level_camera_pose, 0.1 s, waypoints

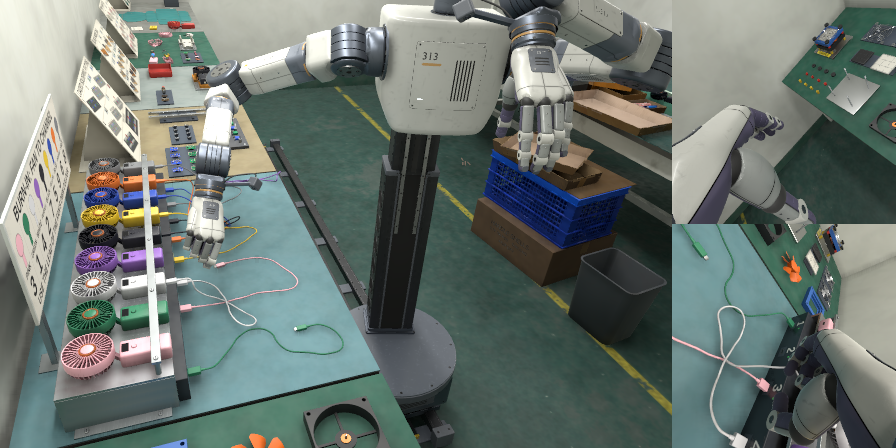R -258 679 887, -32 94 -11, 33 0 -94, 12, tips 17 28 106, 17 66 108, 6 44 74, -10 40 66, -21 39 60. L 277 293 691, 0 100 0, -4 0 100, 96, tips 15 12 123, 21 -106 124, 4 -106 125, -13 -107 122, -28 -104 102. Base. Camera 791, 3 54 84, 100 -5 0
R436670472468594489533500406012t500500500i500500500m500500500r500500500l500500500 L569573423500600500496500600096t500500500i500500500m500500500r500500500l500500500 B500500500

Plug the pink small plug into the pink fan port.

R441675490474596489540500408012t500500501r500500499
